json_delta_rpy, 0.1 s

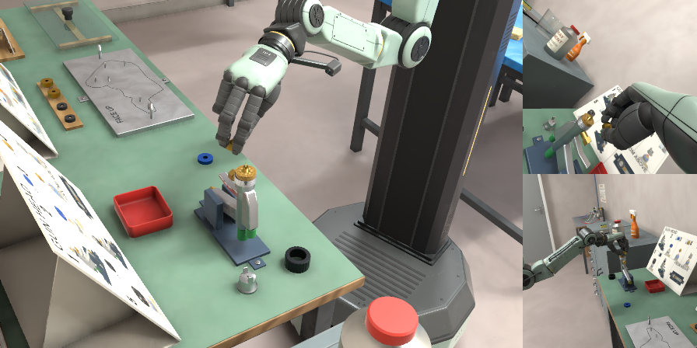R 675 -30 202, 52 -4 -85, 83 27 49, 8, tips 19 41 148, 32 68 150, 8 70 149, -14 52 67. Base. Camera 1302 503 747, -64 -48 -60, -63 77 5

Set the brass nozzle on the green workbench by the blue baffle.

{"arm": {"position": {"x": -6.1, "y": -14.9, "z": -9.1}, "rotation": {"roll": 0.6, "pitch": -3.2, "yaw": -2.0}, "grip": 0.00}}
